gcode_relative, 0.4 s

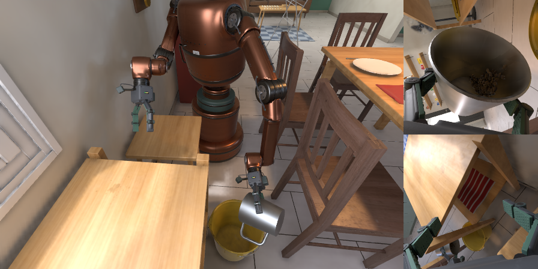R 718 319 768, 42 50 -76, 12 -86 -50, 138. L 472 805 483, 62 76 -19, -44 14 -89, 118. Camera 899 933 1282, -47 -58 -67, -77 64 -1

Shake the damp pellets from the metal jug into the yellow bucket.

T2 G91 G1 X11.8 Y-16.2 Z-8.0 A12.3 B11.0 C-0.9 S102.0
